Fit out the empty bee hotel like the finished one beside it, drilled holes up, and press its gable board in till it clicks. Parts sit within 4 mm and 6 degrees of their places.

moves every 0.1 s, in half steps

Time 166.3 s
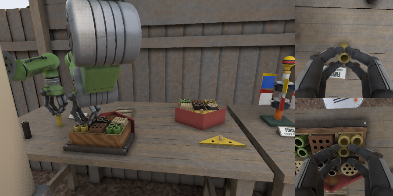C516 R435574425503600499401503516018t519484647i518518647m482516646r482483647e467523358 L381580469500600500401500516002t519510646i518492646m482492646r482510646e378512391

R519474501504500501500t500497500i500501500m500503500r500497500 L501460498
R550480505504500501500t500496500i500503500m500504500r500496500 L501436498
R583492510506500499500t500496500 L503420495
R604498514506500499500 L509410489
R610498516506500499500 L522416478
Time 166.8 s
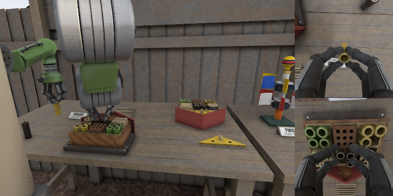C516 R452571428502600503401501516025t519480647i518520647m482520646r482480647e471523354 L382562468500600501401500516002t519510646i518492646m482492646r482510646e378507391

R611500517506500499500e516494487 L544434460e506486494
R611500517507500497500 L565454440
R611498517507500497500 L578478427
R613500515507500497500 L582494420499500502500
R611498517507500497500 L585500420
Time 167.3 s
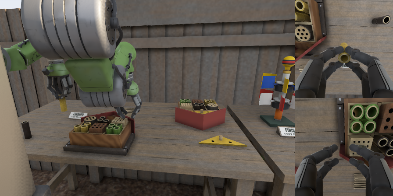C516 R481571433502600508401501516025t519480647i518520647m482520646r482480647e475522352 L400554452499600501401499516002t519510646i518492646m482492646r482510646e384508379

R611500517506500499500 L584500421
R612498513506500499500 L586502423
R614500506507500497500 L584502421
R612498498 L581502422
R609498491507500497500 L574500429
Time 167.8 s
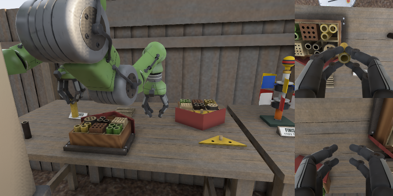C516 R510571435502599513401500516025t519479647i518520647m482520646r482480647e479522356 L421554433499600501401499516002t519510646i518492646m482492646r482510646e389509365

R610498487 L557500444
R610500483507502497500 L537502462
R610498483 L518502481
R609498481506500499500
R609498481507500497500
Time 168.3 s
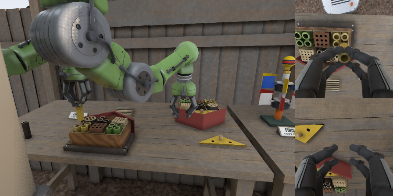C516 R538571431502598518401500516025t519479647i518520647m482520646r482480647e488521360 L428554426499600500401499516002t519510646i518492646m482492646r482510646e390509361

R610498480507500497500
R610496480
R608498479506500499500
R607506480507500497500
R602518481507500497500
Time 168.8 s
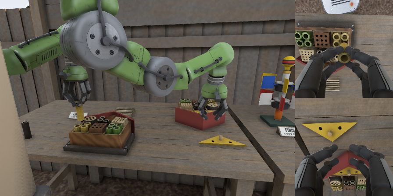C516 R567572427503597523401500516025t519479647i518520647m482520646r482480647e502518365 L428554426499600500401499516002t519510646i518492646m482492646r482510646e390509361

R575544488e547490510
R544566491506502499500
R516566494507502497500
R503548495507500497500
R496522499 L498498496
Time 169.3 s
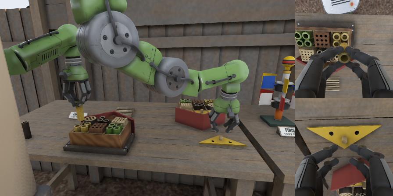C516 R576586425503596527401499516025t519479647i518520647m482520646r482480647e509519366 L428554426499600500401499516002t519510646i518492646m482492646r482510646e390509361

hold
hold
hold
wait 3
R497496498 L497498498
hold
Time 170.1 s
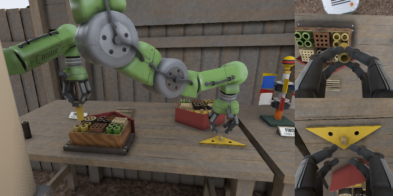C516 R576586425504596527401500516025t519479647i518520647m482520646r482480647e509519366 L428554426499600500401499516002t519510646i518492646m482492646r482510646e390508361

L497500498
hold
hold
L498510499
R497498498 L498520499502500501500
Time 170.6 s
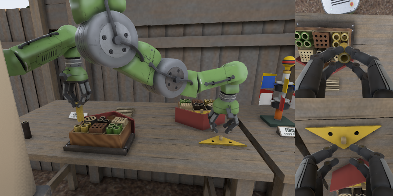C516 R576586425504596527401500516025t519479647i518520647m482520646r482480647e509519366 L428556426499600500401499516002t519510646i518492646m482492646r482510646e390509361

L498528499
L497530498
L498536496
R498498499 L498540499
L499548497
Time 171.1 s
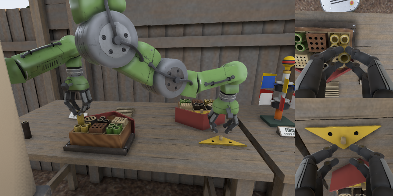C516 R575586425504596527401500516025t519479647i518520647m482520646r482480647e509519366 L428565427499600500401499516002t519510646i518492646m482492646r482510646e390513360

L498552499
L497546498
L497532498m500502499
L499516497t500501500i500500499m500500499r500499500
L499506497t500504500i500496500m500495500r500503500
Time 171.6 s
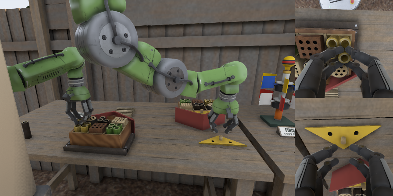C516 R575586426504596527401500516025t519479647i518520647m482520646r482480647e509519366 L428574426499600500401499516003t519510646i518492646m482492646r482511646e389517360

Lt500506501i500492501m500492501r500505501
Li500492501m500492501r500505500
Li500493501m500495501r500504500
L497502498i500494501m500498500r500502500
hold
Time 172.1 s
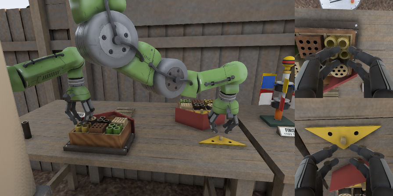C516 R575586425504596527401499516025t519479647i518520647m482520646r482480647e509519366 L428574426499600501401499516016t519516647i518484646m482484647r482516647e389517360

Li500496501
L497498498
L491486499
L483476501t500503499i500495501m500497500r500503500
L451478505i500498500
